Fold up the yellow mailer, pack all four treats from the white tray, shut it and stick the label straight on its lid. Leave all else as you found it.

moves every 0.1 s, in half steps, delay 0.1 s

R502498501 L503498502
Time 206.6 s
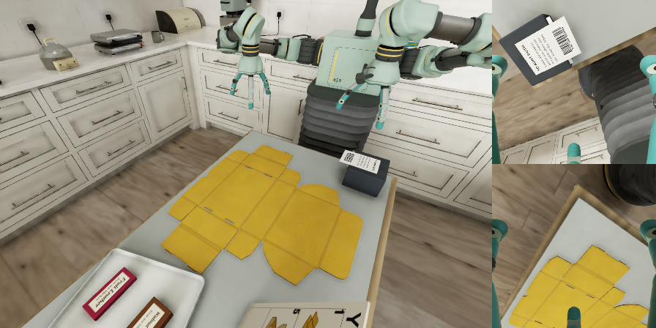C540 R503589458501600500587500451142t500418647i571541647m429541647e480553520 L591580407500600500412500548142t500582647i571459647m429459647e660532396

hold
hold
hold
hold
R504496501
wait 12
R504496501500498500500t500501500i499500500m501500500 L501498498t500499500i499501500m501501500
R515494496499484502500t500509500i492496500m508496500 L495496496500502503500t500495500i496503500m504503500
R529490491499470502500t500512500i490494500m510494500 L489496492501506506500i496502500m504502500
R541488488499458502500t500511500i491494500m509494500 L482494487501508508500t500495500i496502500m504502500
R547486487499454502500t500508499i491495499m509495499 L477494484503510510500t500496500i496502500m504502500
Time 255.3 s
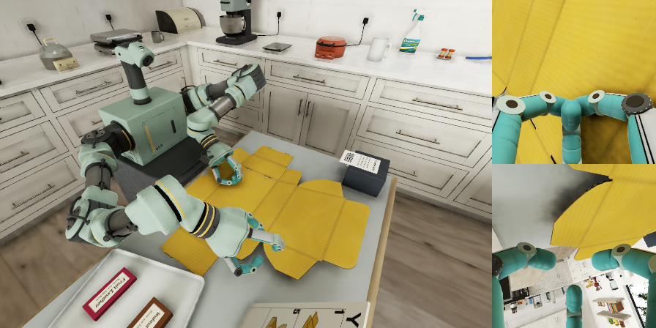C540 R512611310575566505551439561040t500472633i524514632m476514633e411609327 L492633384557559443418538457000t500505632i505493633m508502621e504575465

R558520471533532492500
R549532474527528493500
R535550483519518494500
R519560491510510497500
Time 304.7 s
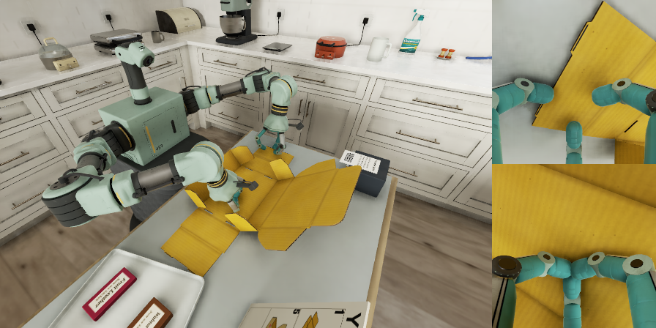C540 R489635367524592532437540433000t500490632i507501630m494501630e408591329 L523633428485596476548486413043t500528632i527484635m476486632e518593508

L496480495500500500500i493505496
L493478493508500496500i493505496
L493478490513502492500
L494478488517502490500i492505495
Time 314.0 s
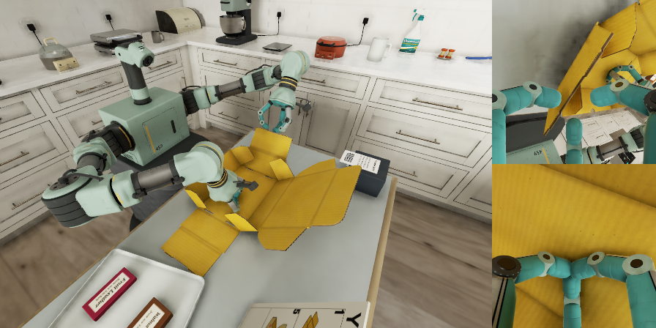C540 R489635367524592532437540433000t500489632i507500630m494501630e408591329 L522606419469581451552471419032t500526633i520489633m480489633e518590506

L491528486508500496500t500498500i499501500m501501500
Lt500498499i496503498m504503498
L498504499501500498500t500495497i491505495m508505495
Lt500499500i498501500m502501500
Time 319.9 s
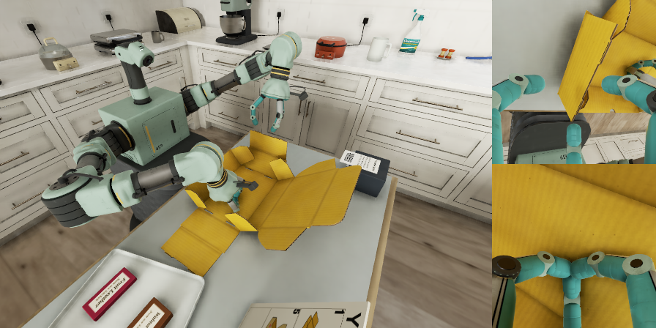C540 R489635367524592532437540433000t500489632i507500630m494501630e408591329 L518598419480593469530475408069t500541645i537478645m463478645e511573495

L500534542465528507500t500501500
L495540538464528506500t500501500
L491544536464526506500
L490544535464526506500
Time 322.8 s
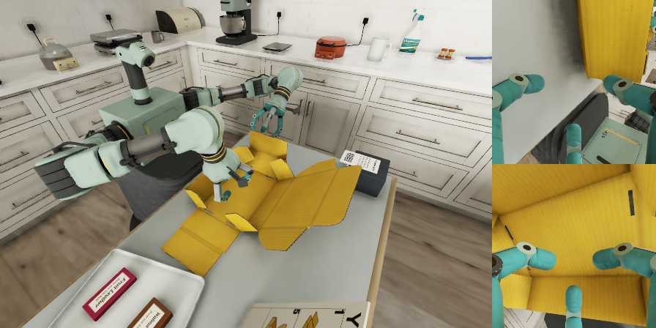C540 R488614362521595524404524488042t500472633i526514632m475514633e409576335 L515615434454564439499431428070t500543645i537478646m462478645e516607528

R495474476501546513500
R494480474502546511500
R494488471503546510500
R492492467501546508500
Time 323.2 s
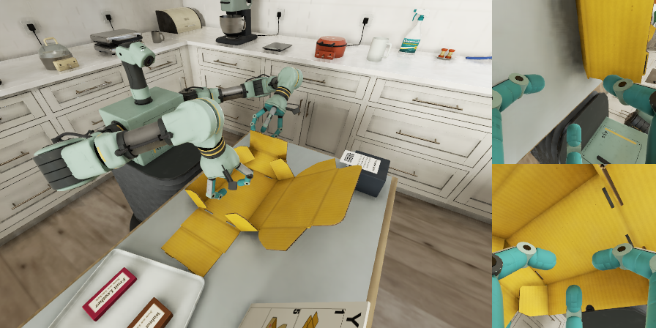C540 R488610358520596519403517515041t500472633i525514632m476514632e409572337 L515615434454564439499431428070t500543645i537478646m462478645e516607528

R493496463501546508500
R491496461501546508500
R493498463501546508500
R493498463500546507500
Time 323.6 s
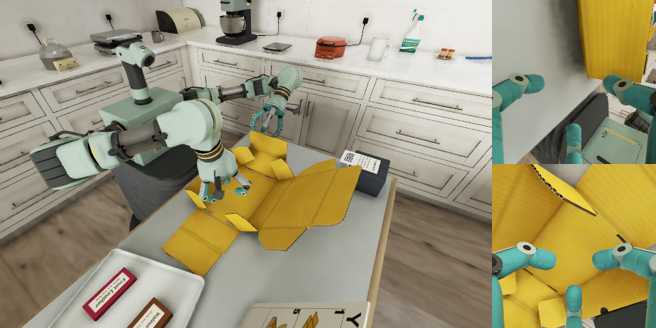C540 R487610351520597515409512540041t500472633i525514632m476514632e408571337 L515615434454564439499431428070t500543645i537478646m462478645e516607528

R493500463500546507500
R493498463500544507500
R491498461501544508500
R493500463501546508500
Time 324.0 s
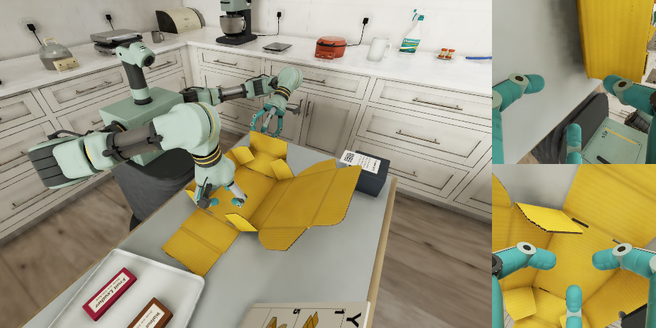C540 R486610345518598510423508563041t500472633i525514632m476514632e407571337 L515615434454564439499431428070t500543645i537478646m462478645e516607528

R493502463500546507500
R496514468501540506500
R499534477499530504500
R504550488500518503500t500505500i496498500m504498500
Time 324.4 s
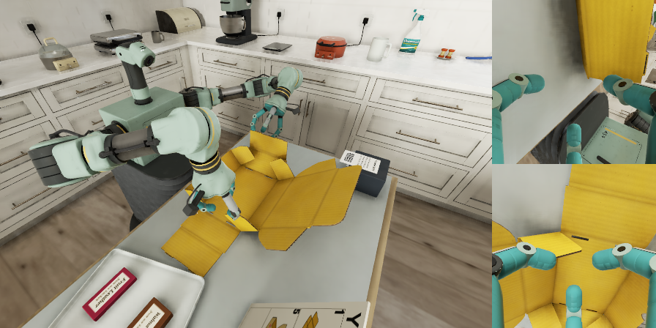C540 R485611339516598507441505580041t500472633i525514632m476514632e407570337 L515615434454564439499431428070t500543645i537478646m462478645e516607528

R506556499
R506550502m504498500
R505544504t500503500i496498500m504497500
R505538504t500503500i496498500m504497500
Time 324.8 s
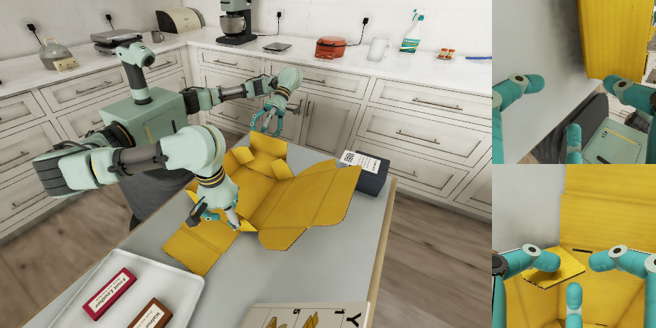C540 R487620338516599506445504583032t500476633i521512632m480512632e408575335 L515615434454564439499431428070t500543645i537478646m462478645e516607528

R505532506t500503500i496498500m504497500
R503524507t500503500i496498500m504498500
R501512506t500504500i496498500m504498500
Rt500504500i496498500m504498500
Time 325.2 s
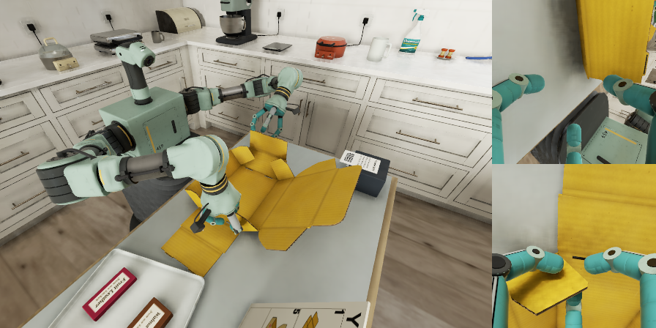C540 R488626339516599506445504584022t500480633i517510632m484509633e409578333 L515615434454564439499431428070t500543645i537478646m462478645e516607528

R499498502t500504500i496497500m504498500
Rt500504500i496497500m504498500
Rt500504500i496497500m504498500
Rt500504500i496498500m504497500
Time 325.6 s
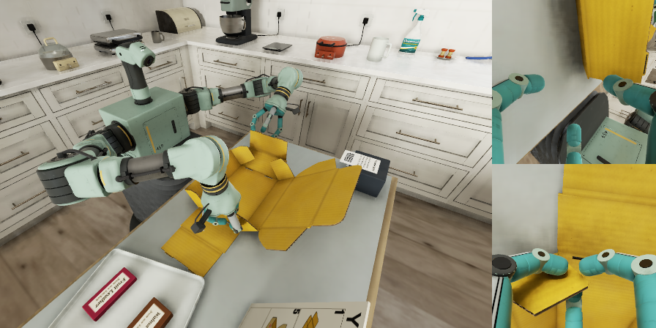C540 R488626339516599506445504583012t500485633i512507632m489506633e409579333 L515615434454564439499431428070t500543645i537478646m462478645e516607528

Rt500505500i496498500m504497500
Rt500505500i499500500m501500500
Rt500503498i496498497m505498497
Rt500508493i487493489m514492488
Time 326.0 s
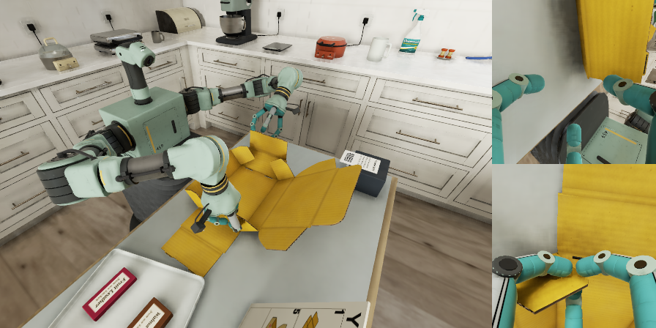C540 R488626339516599506445504583006t500490633i510506633m491505634e409579333 L515615434454564439499431428070t500543645i537478646m462478645e516607528

Rt500513488i480489481m521487479
Rt500515487i480490481m523486476
Ri481491483
R496496499i482492483
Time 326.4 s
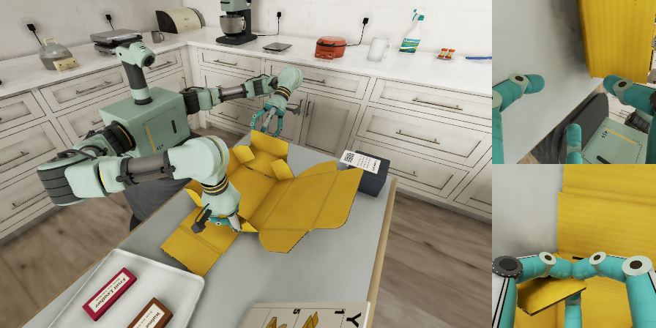C540 R488626339516599506445504583002t500491632i506502630m490504633e409579333 L515615434454564439499431428070t500543645i537478646m462478645e516607528

Rm524488477
hold
R496496499
hold
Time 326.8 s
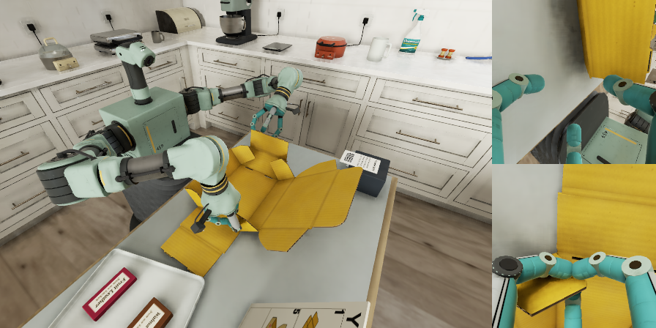C540 R488626339516599506445504583001t500491632i506502630m490504633e408579333 L515615434454564439499431428070t500543645i537478646m462478645e516607528

hold
Ri482493484
R497498500497502500500
R499498509489510502500
R503500517478520504500
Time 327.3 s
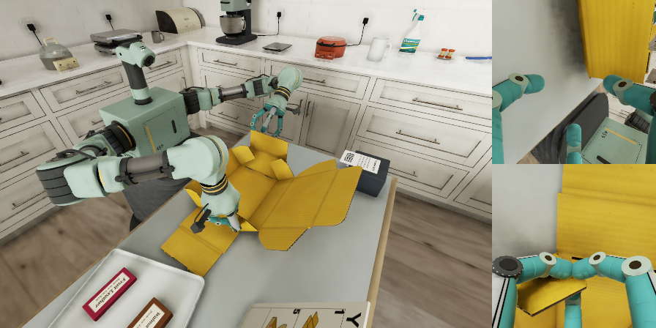C540 R488626339516599506445504583001t500491632i506502631m490504633e408579333 L515615434454564439499431428070t500543645i537478646m462478645e516607528

R502502524470528503500
R503504527468532504500i481494484m524488476
R501506526470534503500
R500508524472534502500e534474535
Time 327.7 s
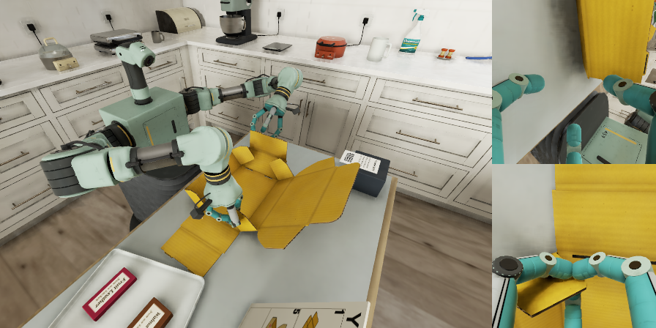C540 R488627341514599489456515589001t500491631i506502631m490504633e411575336 L515615434454564439499431428070t500543645i537478646m462478645e516607528

R501510523474536501500
R501510523477538498500
R504512522480540498500
R505512521481540496500
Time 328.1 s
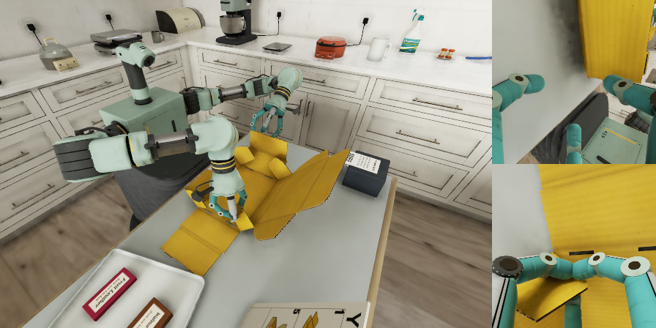C540 R489628345509596472475530592001t500492631i505502631m490504633e416571341 L515615434454564439499431428070t500543645i537478646m462478645e516607528

R506514519482542494500
R504514515485540489500
R498520513490530480500
R493524510496518472500t499513489i483495484m525488475
